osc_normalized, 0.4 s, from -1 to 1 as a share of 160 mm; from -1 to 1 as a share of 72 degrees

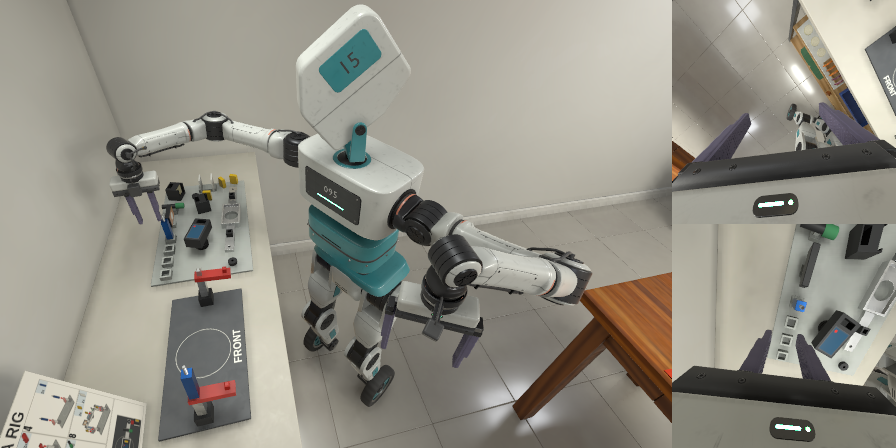R 463 -535 177, 0 0 -100, -89 45 0, 46. L 317 413 348, 0 0 -100, 48 -88 0, 128. Base. Camera 705 519 989, -56 -49 -67, -69 72 4

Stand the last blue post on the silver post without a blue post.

[0.001, 0.007, 0.000, 0.000, 0.000, 0.000, 0.29, -0.007, 0.007, 0.003, 0.000, 0.000, 0.000, -1.00, -0.014, 0.000, -0.076]
